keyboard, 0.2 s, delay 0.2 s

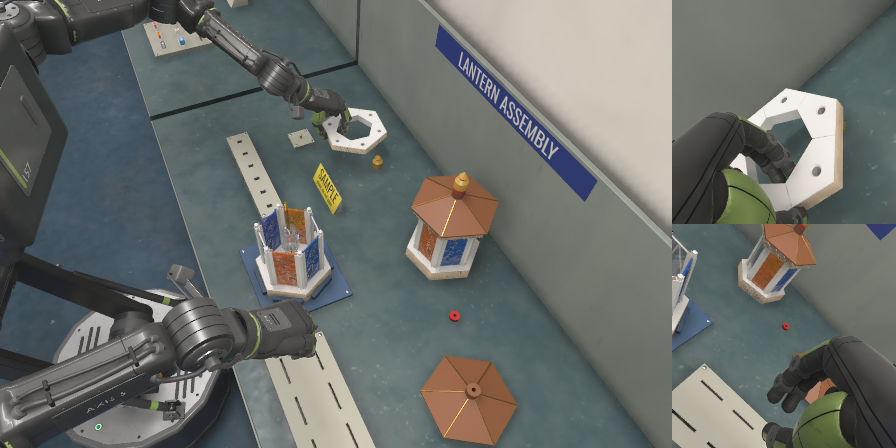R -78 720 319, 0 100 0, 81 0 58, 15, tips 15 32 125, 24 62 126, 6 62 125, -10 40 66, -21 40 59. L -7 878 957, 11 99 4, -95 12 -29, 23, tips 15 -25 124, 23 -64 125, 7 -63 125, -10 -40 58, -21 -40 53. Base. Camera 1731, 0 80 61, 100 0 0

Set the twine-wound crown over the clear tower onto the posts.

L> a14 r26 s38 q1 x15
